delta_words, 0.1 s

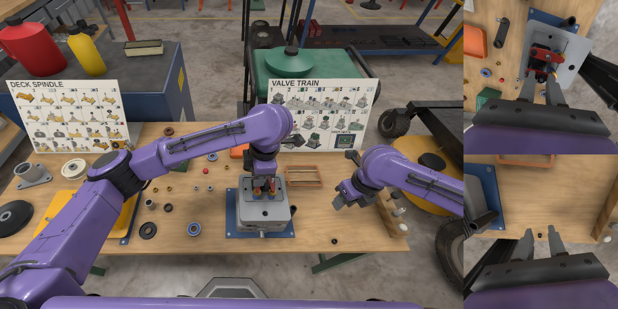R 336 583 250, 0 100 0, 97 0 26, 31. L 73 497 289, 0 100 0, 10 0 -100, 24. Base. Camera 714, 0 80 60, 100 0 0

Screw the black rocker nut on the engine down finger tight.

L right 0 ccw 1 B500500500
